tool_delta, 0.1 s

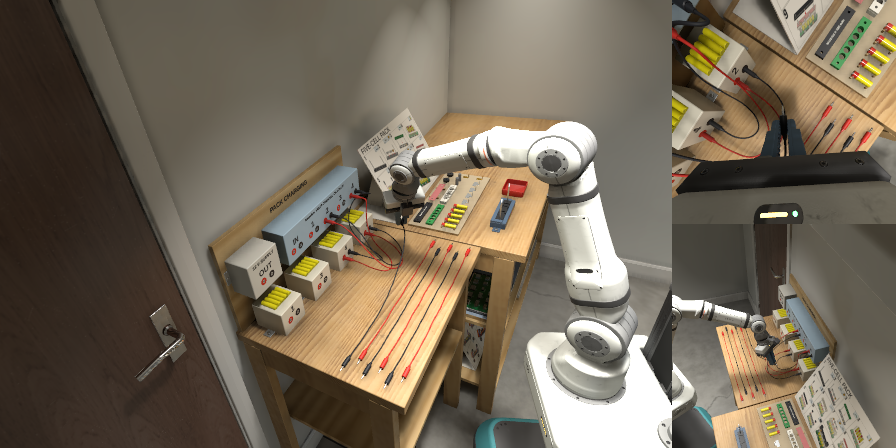R 115 691 1033, -5 94 34, 99 0 14, 10. Base. Camera 821, -7 55 83, 99 12 0

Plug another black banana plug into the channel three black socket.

R515478489507500481491 B500500500
